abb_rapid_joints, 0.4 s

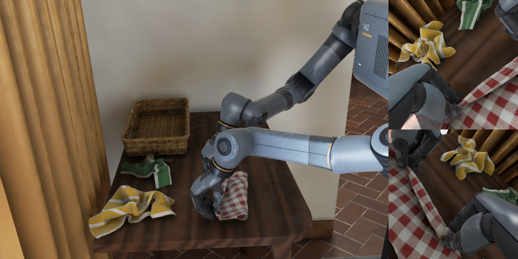R joints 32 16 -48 88 21 -77 43, 559 12 31, -24 0 -97, 94 23 -23, 0, tips 16 36 125, 24 50 125, 6 51 126, -13 48 121. L joints 37 49 -54 94 48 -59 35, 595 179 28, -23 0 -97, -94 27 22, 0, tips 16 -39 124, 24 -51 125, 6 -49 126, -13 -47 121. Torso joints 660. Base. Camera 647 1064 648, -1 -92 -40, -100 3 -4
T_ROB_R: MoveAbsJ [32.1,15.6,-47.8,88.3,20.8,-76.8,43.1], vmax, fine, tool0;
T_ROB_R: g_MoveTo 0.0;
T_ROB_R: Set_thumb [16.3,35.9,124.9];
T_ROB_R: Set_index [23.7,50.2,124.9];
T_ROB_R: Set_middle [5.6,51.1,125.8];
T_ROB_R: Set_ring [-12.6,47.9,121.0];
T_ROB_L: MoveAbsJ [36.6,48.7,-54.0,94.1,47.9,-58.9,35.4], vmax, fine, tool0;
T_ROB_L: g_MoveTo 0.0;
T_ROB_L: Set_thumb [15.7,-39.3,124.2];
T_ROB_L: Set_index [23.8,-50.8,125.0];
T_ROB_L: Set_middle [5.6,-49.1,125.7];
T_ROB_L: Set_ring [-12.6,-47.4,121.3];
Set_torso [659.9];
Set_base [0.0,0.0,0.0];

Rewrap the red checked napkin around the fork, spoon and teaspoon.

T_ROB_R: MoveAbsJ [31.7,15.8,-48.3,88.1,19.2,-74.9,43.4], vmax, fine, tool0;
T_ROB_R: g_MoveTo 29.2;
T_ROB_R: Set_thumb [17.3,22.2,122.9];
T_ROB_R: Set_index [25.9,70.9,125.3];
T_ROB_R: Set_middle [5.6,68.6,124.7];
T_ROB_R: Set_ring [-15.1,70.6,120.8];
T_ROB_L: MoveAbsJ [36.3,48.4,-54.0,93.6,46.7,-57.6,35.5], vmax, fine, tool0;
T_ROB_L: g_MoveTo 31.5;
T_ROB_L: Set_thumb [16.7,-21.1,122.9];
T_ROB_L: Set_index [26.0,-70.7,125.2];
T_ROB_L: Set_middle [5.6,-72.1,124.0];
T_ROB_L: Set_ring [-14.7,-69.9,121.2];
